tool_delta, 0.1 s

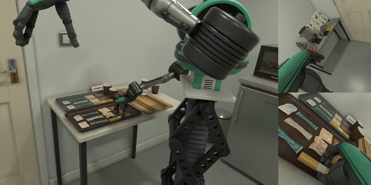R -73 553 1063, -1 100 0, -63 0 77, 25, tips 15 26 125, 24 67 125, 7 66 126, -10 41 63, -22 39 58. L -212 76 512, -1 100 0, 99 1 15, 96, tips 15 12 123, 21 -106 124, 4 -106 125, -13 -107 122, -28 -104 102. Base. Camera 576, 2 35 93, 100 -7 0

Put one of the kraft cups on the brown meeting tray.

R499501489500500500501t500500500i500500500m500500500r500500501l500500500 L500500500 B500500500
